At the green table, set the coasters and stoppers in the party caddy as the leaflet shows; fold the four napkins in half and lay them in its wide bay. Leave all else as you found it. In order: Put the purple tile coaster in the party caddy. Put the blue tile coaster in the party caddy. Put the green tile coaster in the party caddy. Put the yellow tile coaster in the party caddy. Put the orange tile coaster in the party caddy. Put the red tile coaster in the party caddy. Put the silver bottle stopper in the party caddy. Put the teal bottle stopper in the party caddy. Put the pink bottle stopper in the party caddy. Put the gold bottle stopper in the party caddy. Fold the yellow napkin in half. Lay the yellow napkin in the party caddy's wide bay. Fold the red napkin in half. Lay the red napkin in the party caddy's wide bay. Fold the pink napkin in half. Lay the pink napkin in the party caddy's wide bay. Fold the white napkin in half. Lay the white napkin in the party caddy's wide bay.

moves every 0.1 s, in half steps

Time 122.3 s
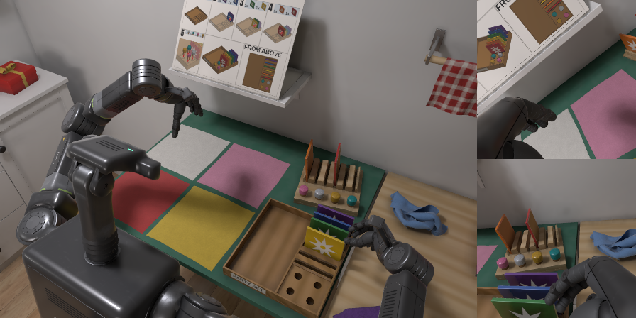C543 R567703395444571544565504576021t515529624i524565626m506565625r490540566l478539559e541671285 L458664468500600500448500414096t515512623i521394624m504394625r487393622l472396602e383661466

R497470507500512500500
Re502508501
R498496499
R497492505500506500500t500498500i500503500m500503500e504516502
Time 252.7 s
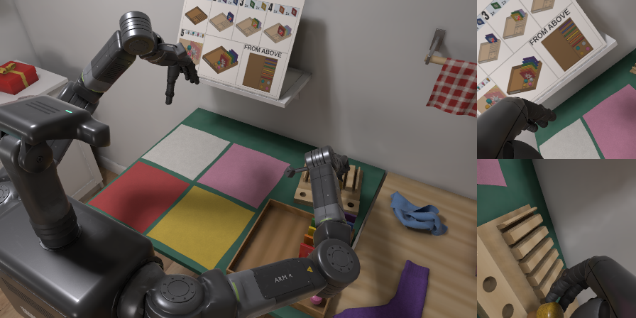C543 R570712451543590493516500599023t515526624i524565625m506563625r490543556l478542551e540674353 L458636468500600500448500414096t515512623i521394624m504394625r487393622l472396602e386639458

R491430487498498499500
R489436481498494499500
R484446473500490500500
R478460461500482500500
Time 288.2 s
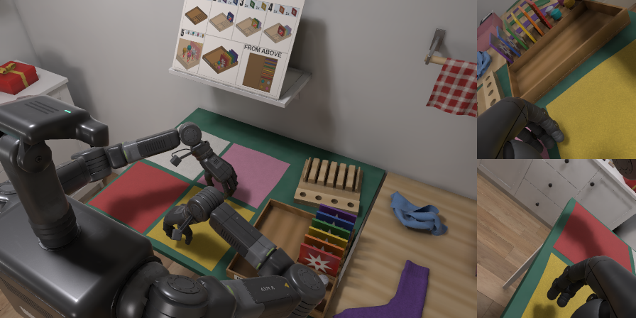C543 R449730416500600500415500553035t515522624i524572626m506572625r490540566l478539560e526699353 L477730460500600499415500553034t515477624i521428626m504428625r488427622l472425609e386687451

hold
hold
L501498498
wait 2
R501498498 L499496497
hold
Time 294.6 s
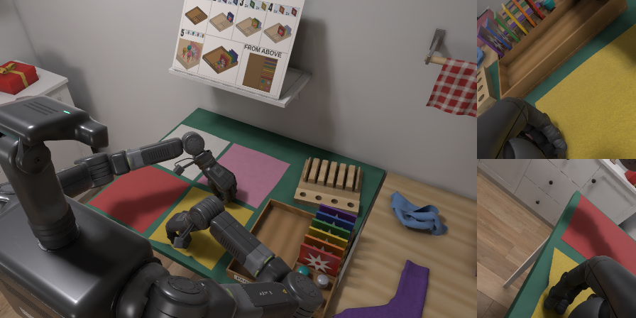C543 R449738416500600500416500554009t516536624i523558625m506562625r490541566l479539560e525703351 L478739459500600500415500553000t516452619i521442624m504444623r488443622l472441609e387691449

Rt500505498i500498499m500496499r500500498l500500498 Lt500506503i500500501m500498502r500501500l500501500
Rt500507498i500497499m500495498r500500497 Lt499511504i500498502m500499502r500499500l500499500
Rt501515495i499493498m500492497l501500497 Lt499504502i500501501m500502501
Rt502521491i498489496m499490495r500500497 Lt500498500i500499500m499500500r500502500l500502500
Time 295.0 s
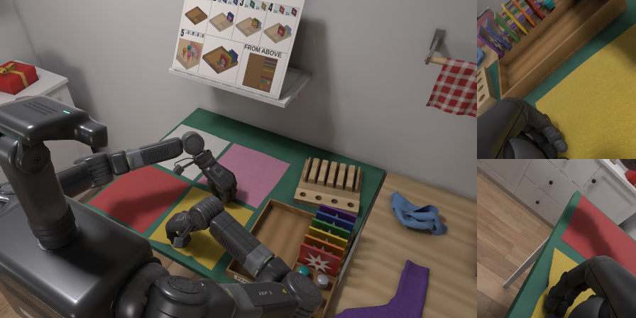C543 R449738416500600500416500554000t516543622i523557624m506556623r490540563l479539557e524703351 L478738459500600500415500553005t515463624i521442625m504441625r488442622l472440609e387691449

Rt502518491i498489496m499491496r500500497l501501498 Lt501487496i500504498m500502499
Rt501511495m499494498l500500498 Lt502482493i500507497m500504498r500503500l501503500
Rt499488505i500502501m501505503r499500504l500500504 Lt503477489i500513495m501506497
Rt500498501i500497499m501501501r499500503l500499503 Lt503478488i499514494m500506497
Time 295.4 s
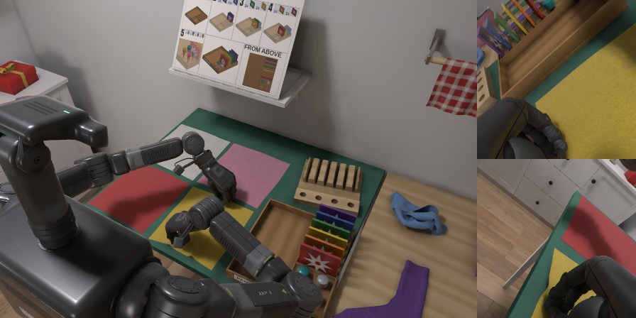C543 R449738416499600500416499554000t516548620i523557624m505553623r490540562l479539556e524703351 L478739459500600500415500553000t516451620i521443624m504445623r488445622l473443609e387691449

Rt499490504i501503501m501503502r500500504l500500504 Lt500509504i500498501m500497502
Rt500503500i500498500m500498500r500500501l500500501 Lt501499500i499505499m500500501
Rt501511496i499494498m499494498r500501498l500500498 Lt500512504i500499501m500499502r500499500l500498500
Rt502514495i499493498r500500497 Lt500504501m500499500r500501500l500501500
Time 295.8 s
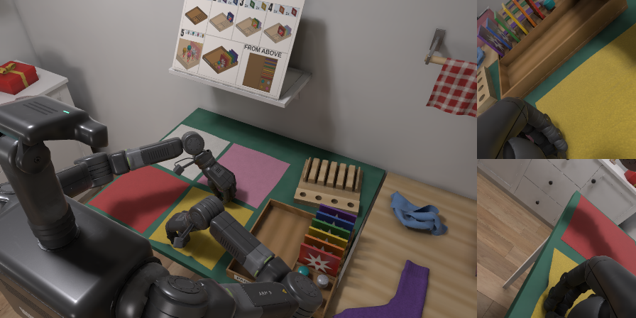C543 R449738416499600500416499554000t516546622i523557625m506554624r490541565l479539559e524703351 L478738459500600500415500553000t515453622i521443625m504444624r488445622l473443609e387691449

Rt503520490i498488495m499490495r500500497l501500497 Lt501494498i500504498m500501499
Rt503523487i497485494m500488493r500500497l501501497 Lt500502502i500501501m500502501r500503500l500503500
Rt499492503i500503501m501502502r500500504l500500503 Lt500502502m500503501r500505500l500505500
Rt498493504m500500503 Lt500502502i500497501m500503501r500505500l500505500
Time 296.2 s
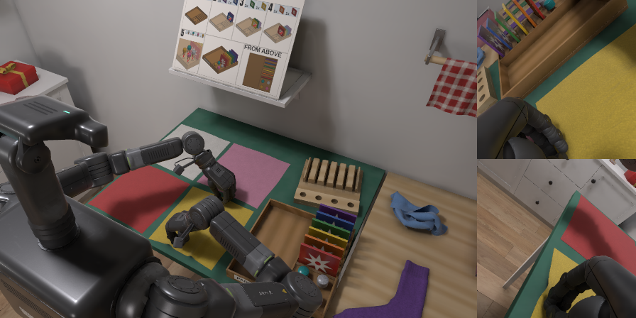C543 R449738416500600500416499554000t518549621i524557625m508550622r490540562l479540556e524703351 L478738459500600500415500553000t515457624i521443625m504445625r488448622l473446609e387691449

Rm498499503 Lt500497501m500505500r500505500l500505500
Rt497498502m500497501r500500501 Lm500503500
Rt498500501m500497500 Lt500496500m500500499l500502500
Rm500501500 Lt501487495i499508498m500504498r500498500l500498500
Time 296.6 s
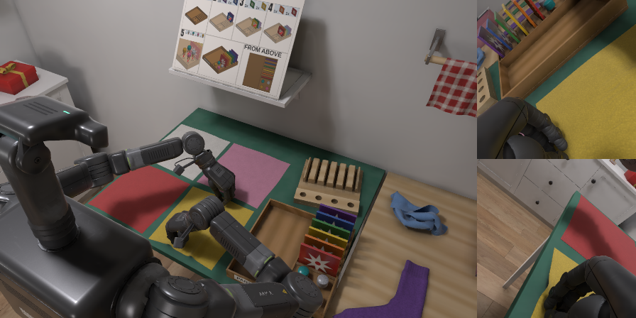C543 R449738416500600500416499554000t517546624i523558625m507549625r490540566l479539560e525703351 L478738459500600500416500553000t515455625i521440625m504446626r488452622l472450609e387691449

Rt499502500i500501500m500499500 Lt503473487i499517494m501510496r500499500l500499500
Rt500512494i499494498m499493496r500500498l500500498 Lt504467481i499522491m501512495
Rt502523487i498487495m498487492r500500497l501500497 Lt504471483l500501500
Rt502529482i497484493m498484490r500500497 Lt503473485
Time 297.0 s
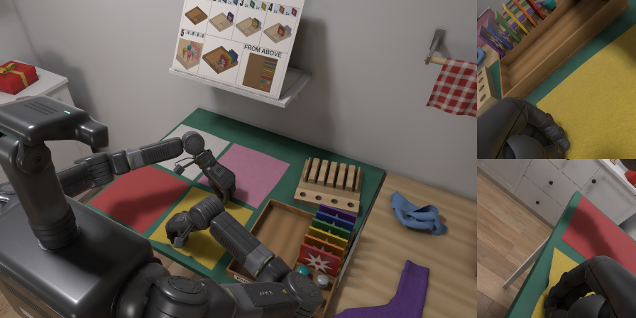C543 R449738416500600500416500554000t518549623i523557625m506546623r490540564l479539558e525703351 L478738459500600500415500553000t516442620i525444625m505453623r488451622l472450609e387691449

Rt502527484m498487492r500500497l501501497 Lt503480488i494517493
Rt502525485m499492496r500500497 Li495512495
Rr500500497l500500498
Rr500500497l500500498
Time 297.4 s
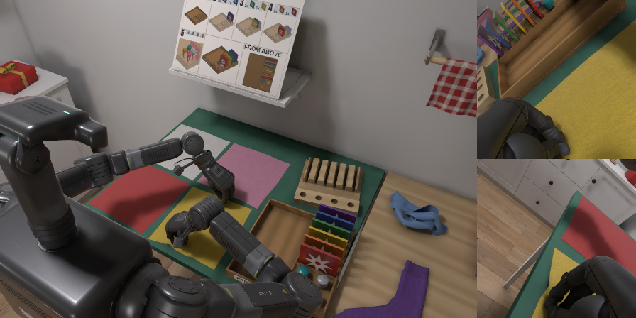C543 R449738416500600500416500554000t516552621i523558624m505540620r490540561l479540555e525703351 L478739459500600500415500553000t515438618i523448623m504454622r488451622l472450609e387691449

Rm499494496l500500498 Li497513494
R502504496r500501497l500501498 L500498500
R502498496l500501498 L498494499
R504492497t502517490i499488495m500497498r500501498l500501498 L497484501t503491495i498510496m500502500
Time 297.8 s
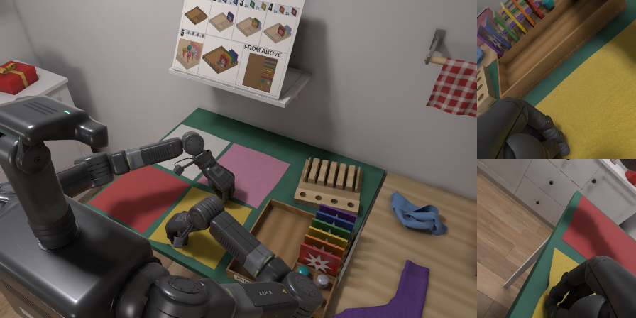C543 R449738416500600500416500554000t516552621i523558625m505539620r490541557l479541552e525703351 L478739459500600500415500553000t515437618i522448623m504455622r488451622l472450609e387691449

R503482495t503522487i498485494m499495497 L497476501t503486491i498513495m500503499
R500480496t502518490i498487495m500498498 L498476499t503490494i498511496m500501500r500499500l500499500
R499486497t501506497i499491498m500504501r499500503l500499501 L498486499t502503500i498505498m500497501r500498500l500497500
Rt499487502i500499500m501517504r499501506l501499505 L498494499t501521505i498496501m499489503r500492500l499490500
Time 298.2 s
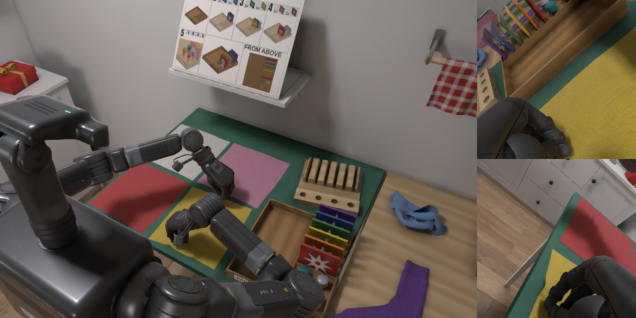C543 R450736416500600500416500554000t516552621i524558625m505541620r490541557l478541551e525702351 L478735460500600501415500553000t515438618i523449624m504456621r488451622l472449609e386689450

Rt499477503i500507501m500520505r500499508l500499505 Lt500532507i500488501m499482503r500486501l500487500
Rt498478503i500507500m501519505r500499505l500499503 L499498497t499531507i501487502m499485504r500489500l500488500
Rm501513503r500500502l500500502 Lt499531508i502486503m499484506r500492500l501492500
R499498497t500495501i500501500r500500502 Lt498530508m499483507
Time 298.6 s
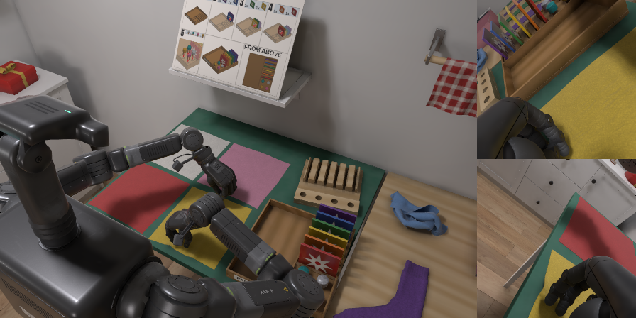C543 R450735416500600499416500554018t515530624i524564625m506561625r490540564l478539556e525702351 L478735460500600500415500553000t515442615i523449622m505456617r488438622l472435609e386689450

Rl500500502 Lt498530508i502486505
Lt497530508i502485505
Rl500500502 Li503485505m498483509
Lt496529508i503485505
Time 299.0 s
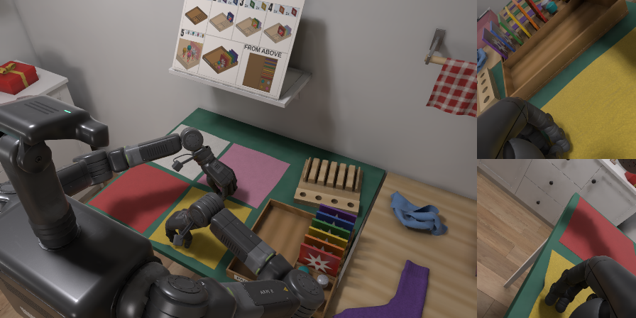C543 R450735416500600500416500554020t515529625i524564626m506564626r490540566l478539558e525702351 L477735460500600500415500553001t515458620i525438626m504447621r488436622l473434609e386689450

Rl501500501 Lt497514502i500496501m499488504
Lt500504501i498500500
Lt501500501i498501499m501497501
Rt500496500i500505500m500505500 Lt501504501i498496499m501495500r500495500l500495500
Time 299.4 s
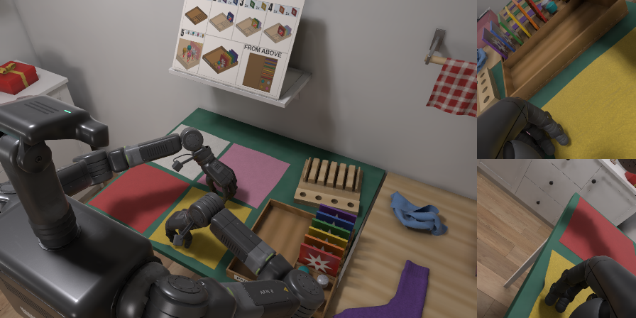C543 R450735416500600500416500554020t515529625i524564626m506564626r490540566l479539559e525702351 L477735460500600500415500553022t513472623i524435627m503436625r488436622l473434609e386689450

Lt501504501i498496499
Lt501503501m500496500
hold
Lt501500500
Rt500501500i500499500m500499500 Lt501500500i499500499r500499500l500499500
